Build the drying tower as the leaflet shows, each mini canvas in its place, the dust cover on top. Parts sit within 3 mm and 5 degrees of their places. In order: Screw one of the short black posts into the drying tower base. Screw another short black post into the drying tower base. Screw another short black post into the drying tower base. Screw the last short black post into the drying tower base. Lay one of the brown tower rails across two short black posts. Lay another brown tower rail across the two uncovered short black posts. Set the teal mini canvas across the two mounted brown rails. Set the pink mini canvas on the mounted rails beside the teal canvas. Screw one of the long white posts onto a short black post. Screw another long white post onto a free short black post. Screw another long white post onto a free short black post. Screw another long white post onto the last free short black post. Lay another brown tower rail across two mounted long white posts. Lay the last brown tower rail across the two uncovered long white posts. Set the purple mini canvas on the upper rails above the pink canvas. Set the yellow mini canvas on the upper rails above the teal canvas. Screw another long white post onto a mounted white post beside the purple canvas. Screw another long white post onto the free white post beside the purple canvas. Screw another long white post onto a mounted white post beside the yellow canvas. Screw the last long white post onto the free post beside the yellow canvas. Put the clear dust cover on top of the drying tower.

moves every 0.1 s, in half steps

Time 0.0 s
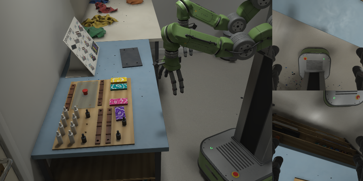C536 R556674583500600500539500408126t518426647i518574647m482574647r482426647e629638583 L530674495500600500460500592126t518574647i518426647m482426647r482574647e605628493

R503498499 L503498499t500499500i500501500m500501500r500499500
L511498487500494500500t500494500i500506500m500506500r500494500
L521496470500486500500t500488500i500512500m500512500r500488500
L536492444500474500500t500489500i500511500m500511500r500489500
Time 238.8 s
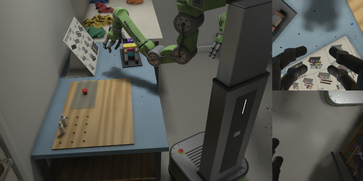C536 R637719649500600500411500454126t518426647i518574647m482574647r482426647e642685577 L450680610467591526437500422037t518527647i518474647m482474646r482526646e520670558

L448516368498468499500
L448516368498468499500
L448514368498468499500
L448516368498468499500
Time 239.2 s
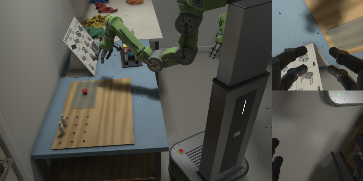C536 R637719649500600500411500454126t518426647i518574647m482574647r482426647e642685577 L439683583463591518456500410037t518527647i518474647m482474646r482526646e518673548

L450514369498468499500
L450514369497468501500
L450514369499468502500
L449514371499470502500
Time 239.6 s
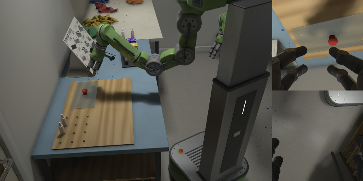C536 R637719649500600500411500454126t518426647i518574647m482574647r482426647e642685577 L427687552460591509480500402037t518527647i518474647m482474646r482526646e515674540

L449514371500470500500
L451512372498472499500
L451512370497472501500
L451512370499474502500
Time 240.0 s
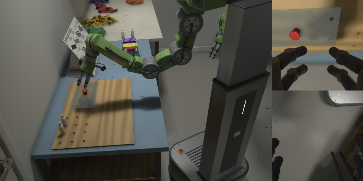C536 R637719649500600500411500454126t518426647i518574647m482574647r482426647e642685577 L417690529460592501497500400037t518527647i518474647m482474646r482526646e508672531

L449512371499476502500
L449512371499478502500
L449512371499478502500
L451510375499480502500
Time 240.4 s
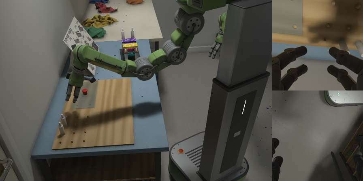C536 R637719649500600500411500454126t518426647i518574647m482574647r482426647e642685577 L406693502460592495513500401037t518527647i518474647m482474646r482526646e499667521

L456510384499484502500
L466506408499488502500
L476504435499492502500
L489500468
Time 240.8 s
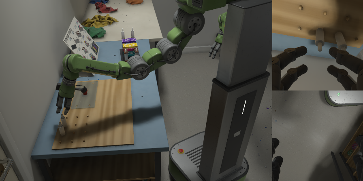C536 R637719649500600500411500454126t518426647i518574647m482574647r482426647e642685577 L398695481461592491523501403037t518527647i518474647m482474646r482526646e492660512

L497498492
hold
hold
hold
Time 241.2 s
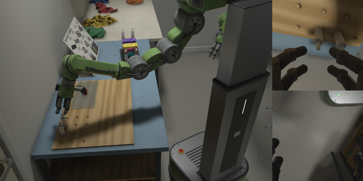C536 R637719649500600500411500454126t518426647i518574647m482574647r482426647e642685577 L398695481461591491523500403037t518527647i518474647m482474646r482526646e492660511

hold
hold
L502498501
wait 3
L500514500
L496530498
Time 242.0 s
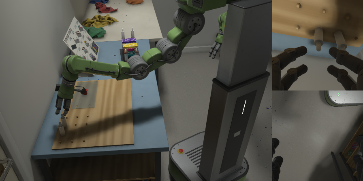C536 R637719649500600500411500454126t518426647i518574647m482574647r482426647e642685577 L397697481461592491523500403037t518527647i518474647m482474646r482526646e492660511

L491548496
L486552493
L485550495
L487536496
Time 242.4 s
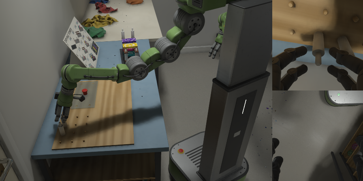C536 R637719649500600500411500454126t518426647i518574647m482574647r482426647e642685577 L394707480461592491523500403037t518527647i518474647m482474646r482526646e491661511

L495518497
L500504500
hold
hold
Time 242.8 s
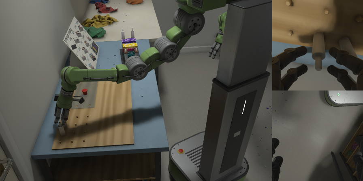C536 R637719649500600500411500454126t518426647i518574647m482574647r482426647e642685577 L393709480461591491523500403037t518527647i518474647m482474646r482526646e490660511

Lt500494500i500506500m500505500r500495500
Lt500489500i500511500m500511500r500489500
Lt500488500i500512500m500512500r500489500
Lt500497499i500505499m500504499r500496499
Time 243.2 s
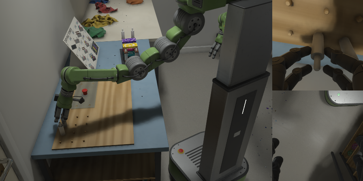C536 R637719649500600500411500454126t518426647i518574647m482574647r482426647e642685577 L393709480461591491523500403019t518517647i518482647m482484647r482517646e490660511

L503498499t500494497i500510496m500508497r500492497
Lt500490495i500516493m500512494r500487494
Lt500488496m500513495r500487495
Lt500488496i500516494r500491497
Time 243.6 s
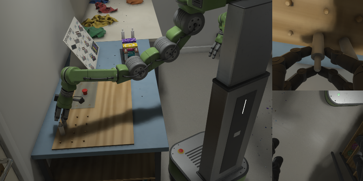C536 R637719649500600500411500454126t518426647i518574647m482574647r482426647e642685577 L393709480461591491523500403017t518516646i518484646m482493642r482507642e490660511

hold
hold
hold
L502478501
L505458504
